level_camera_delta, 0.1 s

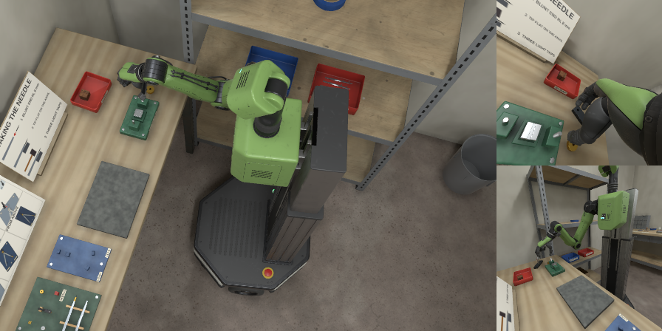R -273 1670 915, 4 100 7, -87 0 49, 54, tips 15 12 124, 24 81 126, 6 82 126, -10 40 66. Base. Camera 1774, 6 93 36, 100 -7 0

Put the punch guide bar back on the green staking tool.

R493505544501519500501t500500500i500500500m500500500r500500500 B500500500
